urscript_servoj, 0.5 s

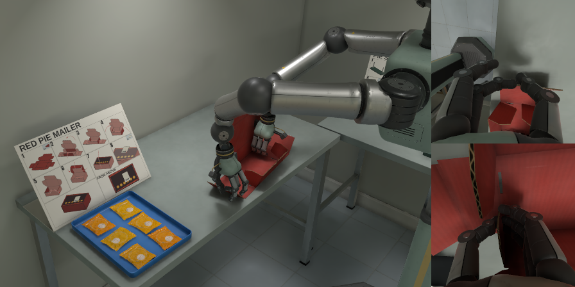R joints 84 13 -122 71 -55 0 62, 591 -101 19, 9 -1 -100, 0 100 -1, 0, tips 0 -12 143, 23 1 144, 0 3 145, -23 4 146. L joints 94 33 -127 84 -62 14 -44, 518 266 68, -17 -1 -99, 98 -8 -17, 1, tips 0 33 145, 23 -17 147, 0 14 125, -23 -30 146. Torso joints 813. Base. Camera -124 1383 1051, 46 -72 -52, -84 -55 2
servoj([1.4743, 0.2184, -2.1288, 1.2397, -0.9543, 0.0075, 1.0763]) # right
rq_move(255) # right
set_thumb([0.000, -0.012, 0.143]) # right
set_index([0.023, 0.001, 0.144]) # right
set_middle([0.000, 0.003, 0.145]) # right
set_ring([-0.023, 0.004, 0.146]) # right
servoj([1.6329, 0.5832, -2.2122, 1.4674, -1.0741, 0.2463, -0.7634]) # left
rq_move(253) # left
set_thumb([0.000, 0.033, 0.145]) # left
set_index([0.023, -0.017, 0.147]) # left
set_middle([0.000, 0.014, 0.125]) # left
set_ring([-0.023, -0.030, 0.146]) # left
set_torso([0.813])
set_base([0.000, 0.000, 0.0000])

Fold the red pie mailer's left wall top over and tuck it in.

servoj([1.4465, 0.2121, -2.1418, 1.2121, -0.9272, 0.0010, 1.0613]) # right
set_thumb([0.000, 0.005, 0.136]) # right
set_index([0.023, -0.005, 0.143]) # right
set_middle([0.000, -0.003, 0.142]) # right
set_ring([-0.023, -0.005, 0.142]) # right
servoj([1.4816, 0.5683, -2.1207, 1.3187, -1.0154, 0.3080, -0.8854]) # left
rq_move(254) # left
set_thumb([0.000, 0.032, 0.145]) # left
set_middle([0.000, 0.021, 0.113]) # left
set_ring([-0.023, -0.030, 0.147]) # left
set_torso([0.812])
set_base([0.000, 0.000, 0.0002])
